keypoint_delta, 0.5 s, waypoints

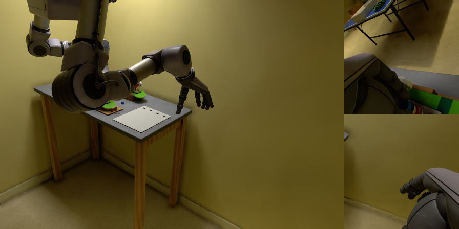R 97 342 795, 0 100 0, 76 0 65, 96, tips 15 -12 123, 26 105 124, 5 106 125, -16 106 122, -40 102 103. L -364 470 1240, 0 100 0, -24 0 97, 13, tips 14 -32 125, 22 -61 126, 5 -59 126, -12 -42 56, -28 -40 51. Base. Camera 1348, 4 43 90, 100 -8 0

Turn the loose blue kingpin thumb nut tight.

R499500500t500500500 L501500499464499474532499525t501503500i500494500m500494499r500501505l501502505
